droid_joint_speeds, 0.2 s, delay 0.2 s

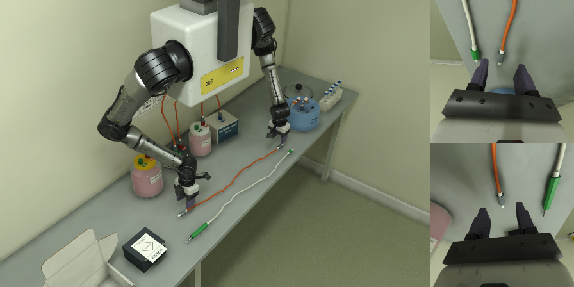R joints -43 8 -30 98 -23 -63 132, 9 -128 879, 0 -12 -99, 100 -3 0, 50. L joints -46 46 -14 89 23 -36 115, 30 493 878, 0 12 -99, -100 1 0, 50. Torso joints 682. Base. Camera 863 -844 2086, -54 56 -63, 72 69 1

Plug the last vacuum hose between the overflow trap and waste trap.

[0.05, -0.07, 0.02, -0.16, -0.14, 0.01, 0.06, 0.62, 0.08, -0.14, 0.02, -0.09, -0.21, -0.08, 0.03, 0.62, -0.001, 0.000, 0.000, 0.00]
